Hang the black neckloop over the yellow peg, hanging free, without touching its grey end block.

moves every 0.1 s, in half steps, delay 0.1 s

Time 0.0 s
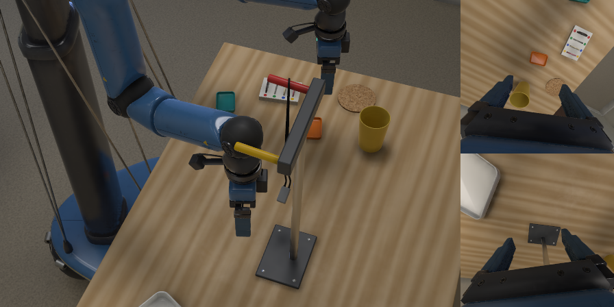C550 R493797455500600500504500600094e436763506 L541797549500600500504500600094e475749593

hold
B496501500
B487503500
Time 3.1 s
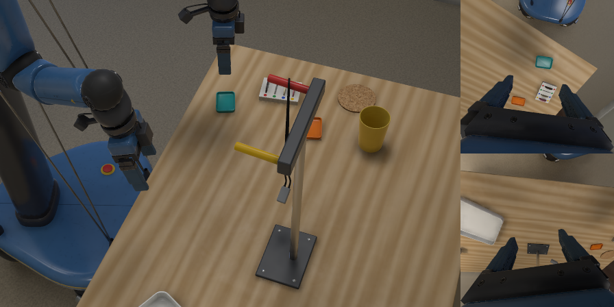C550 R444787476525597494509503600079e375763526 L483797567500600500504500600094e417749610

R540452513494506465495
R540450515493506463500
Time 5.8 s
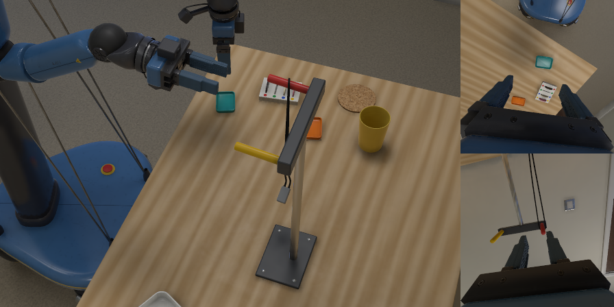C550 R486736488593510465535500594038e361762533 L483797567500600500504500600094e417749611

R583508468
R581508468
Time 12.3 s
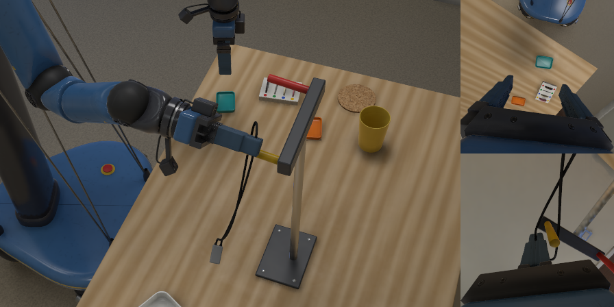C550 R501725437593511465520564574003e396757506 L483797567500600500504500600094e417749611

R494528481535504488500
R492532487534504486500
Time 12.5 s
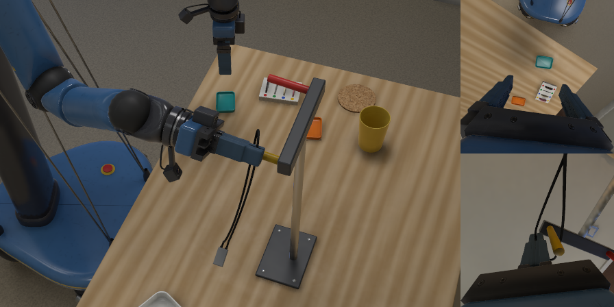C550 R501728434593511465524553581003e396756505 L483797567500600500504500600094e417749611

R495532495534504486500
R500532504535504488500
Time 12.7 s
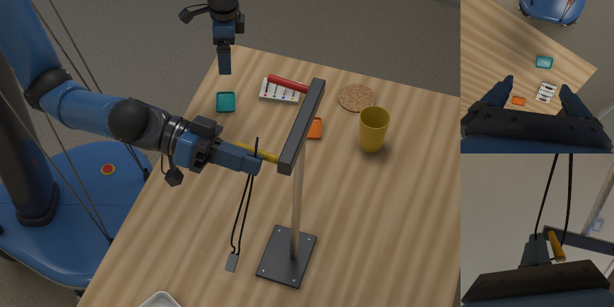C550 R501732432593511465529537588003e394757506 L483797567500600500504500600094e417749611

R503532512535504488500
R506528517534504486500
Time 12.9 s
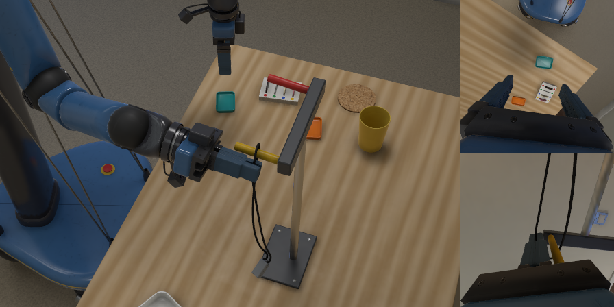C550 R501735432593511465531527591003e394757506 L483797567500600500504500600094e417749611

R506520519531504488500
R506512515521504491500
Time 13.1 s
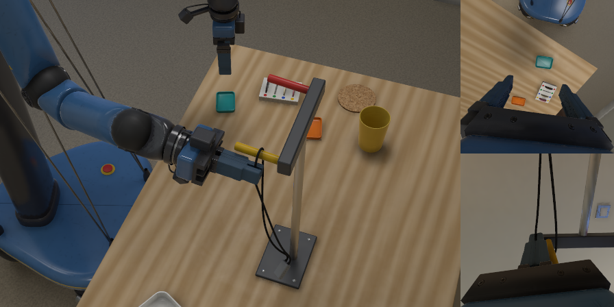C550 R501738434593511465534512593003e393758508 L483797567500600500504500600094e417749611

R503506512513502494500
hold
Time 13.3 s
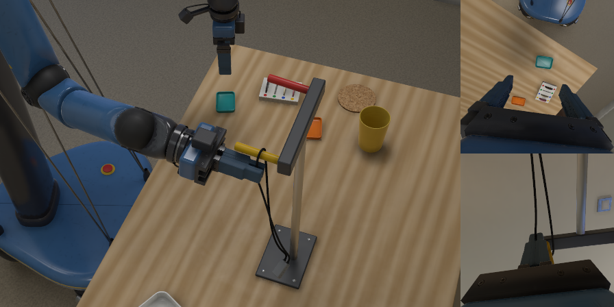C550 R502740436593511464535503593003e393758509 L483797567500600500504500600094e417749611

hold
hold
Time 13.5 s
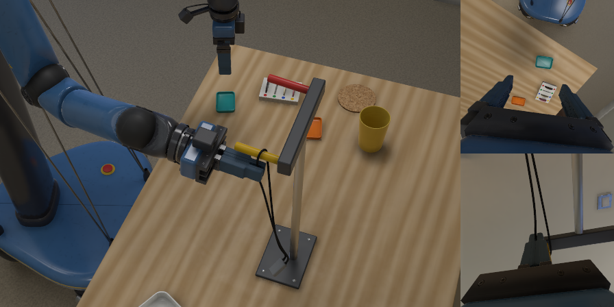C550 R502740437593511465536500593003e392759510 L483797567500600500504500600094e417749611

hold
hold
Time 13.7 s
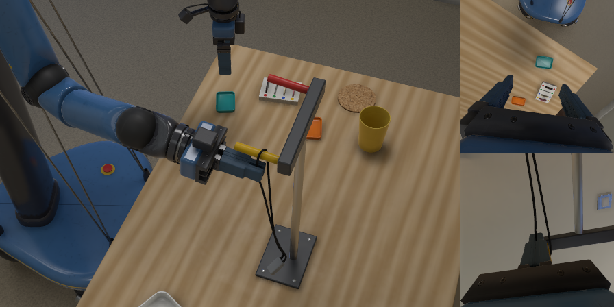C550 R502740437593511465536500593003e392759510 L483797567500600500504500600094e417749611

R498498500
hold
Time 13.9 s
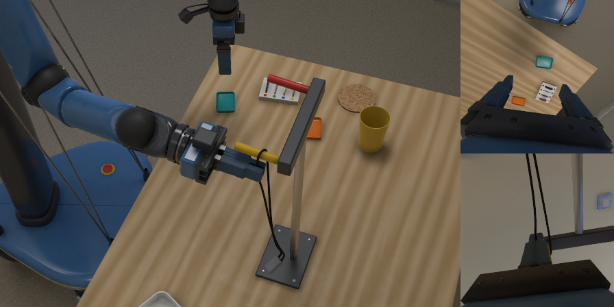C550 R502740436593511465536500593003e392759510 L483797567500600500504500600094e417749611

hold
hold
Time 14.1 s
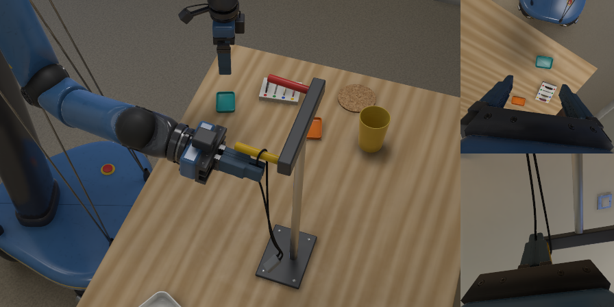C550 R502740436593511465536500593003e392759510 L483797567500600500504500600094e417749611

R500498500500500500515
hold
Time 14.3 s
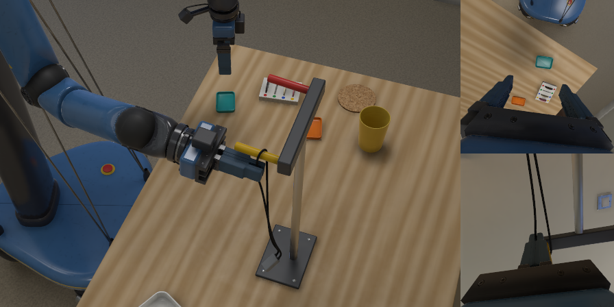C550 R502740436593511465536500593003e392759510 L483797567500600500504500600094e417749611

hold
hold
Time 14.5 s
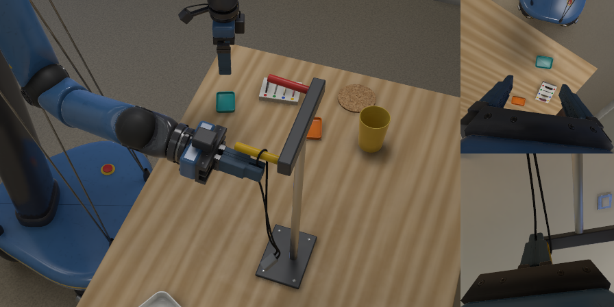C550 R502740436593511465536500593003e392759510 L483797567500600500504500600094e417749611

hold
hold
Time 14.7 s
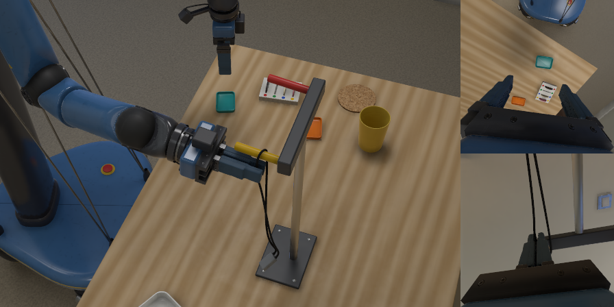C550 R502740436593511465536500593014e392759510 L483797567500600500504500600094e417749611

hold
R494500503
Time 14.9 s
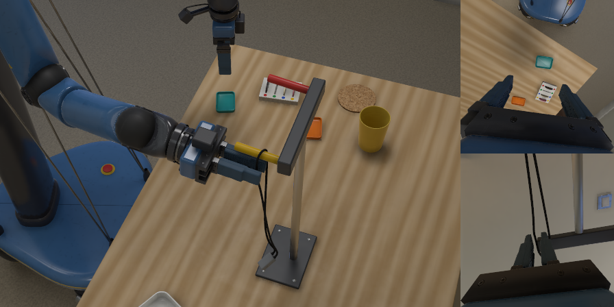C550 R502740436593511465536500593018e392759510 L483797567500600500504500600094e417749611

R487498506
R473496509
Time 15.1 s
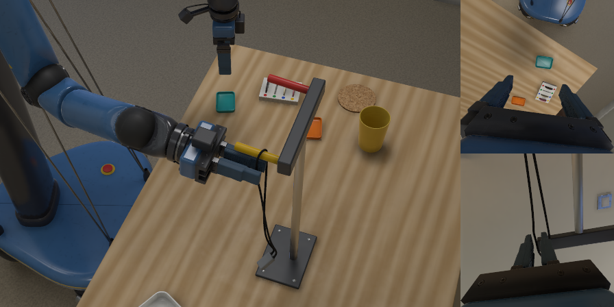C550 R502740437593511465536500593018e392759510 L483797567500600500504500600094e417749611

R462494515500500500516
R446494523
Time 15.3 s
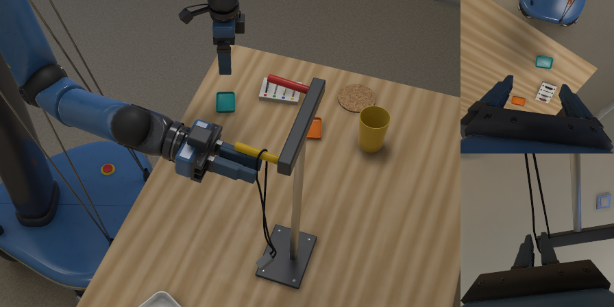C550 R499739437593511465536500593018e390759511 L483797567500600500504500600094e417749611

R431490527500500500534
R423490530
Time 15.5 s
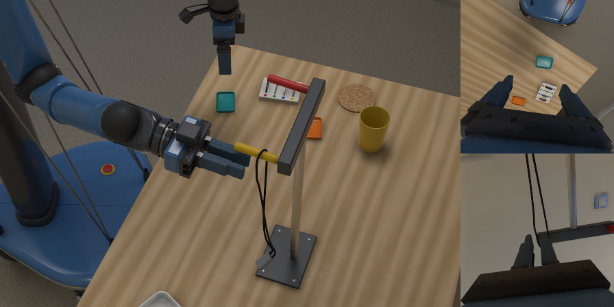C550 R493739440593511464536500593022e386761514 L483797567500600500504500600094e417749611

R421490530500500500524
R435492526
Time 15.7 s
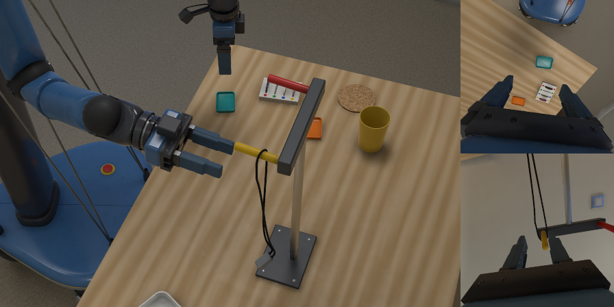C550 R485738443593511464536500593051e381762519 L483797567500600500504500600094e417749610

R456494518
R477496509
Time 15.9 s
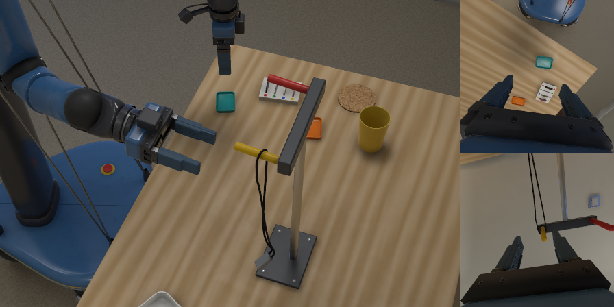C550 R477737446593511464536500593060e376763524 L483797567500600500504500600094e417749610

hold
hold
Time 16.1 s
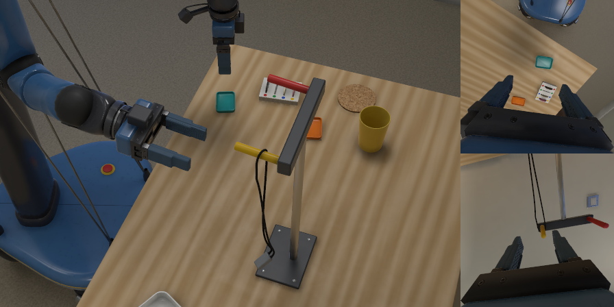C550 R474736447593511464536500593060e375763526 L483797567500600500504500600094e417749611

hold
hold
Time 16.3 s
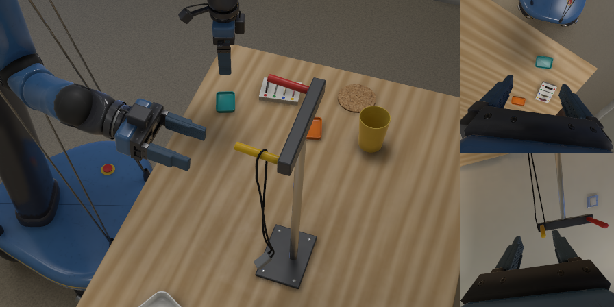C550 R474737447593511464536500593060e375763526 L483797567500600500504500600094e417749611

hold
hold
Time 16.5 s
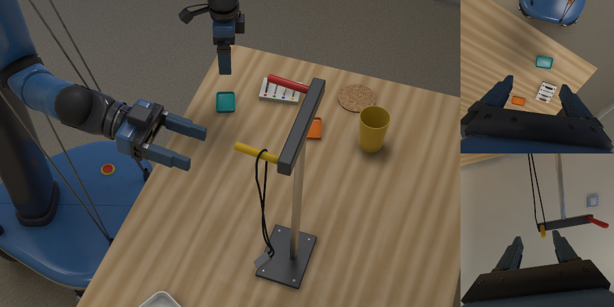C550 R474737447593511464536500593060e375763526 L483797567500600500504500600094e417749611

hold
hold
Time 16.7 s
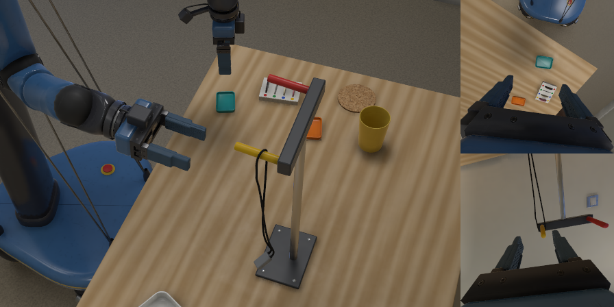C550 R474736447593511464536500593060e375763526 L483797567500600500504500600094e417749611

hold
hold
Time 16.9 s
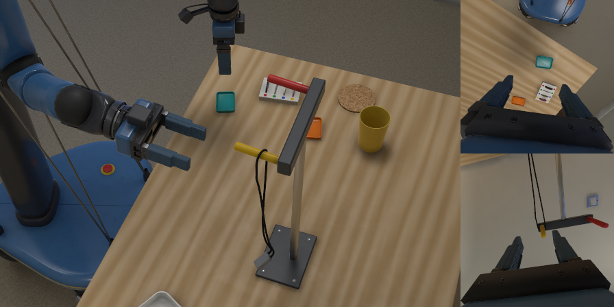C550 R474737447593511464536500593060e375763526 L483797567500600500504500600094e417749611

hold
hold
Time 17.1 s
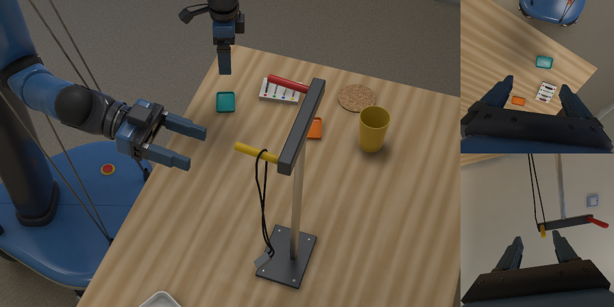C550 R474737447593511464536500593060e375763526 L483797567500600500504500600094e417749611

hold
hold
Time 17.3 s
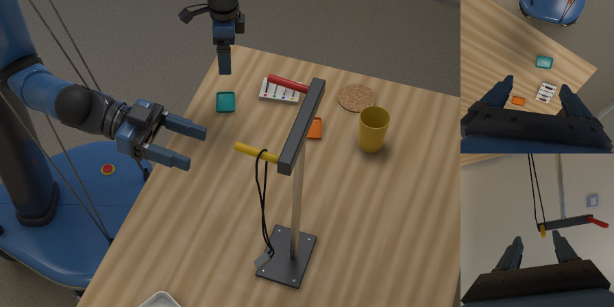C550 R474737447593511464536500593060e375763526 L483797567500600500504500600094e417749611

done
